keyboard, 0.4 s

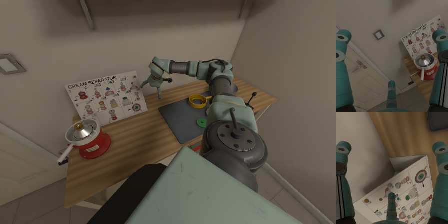R -95 433 665, -21 84 51, -48 37 -80, 142, tips 0 -82 147, 71 41 147, -71 41 147. L -442 99 29, -26 9 96, 96 -3 26, 142, tips 0 82 147, 71 -41 147, -71 -41 147. Base. Head -52 45. Camera 617, 0 71 70, 100 0 0

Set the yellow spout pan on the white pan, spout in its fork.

R> d107 f19 w29 k6 l7 x1
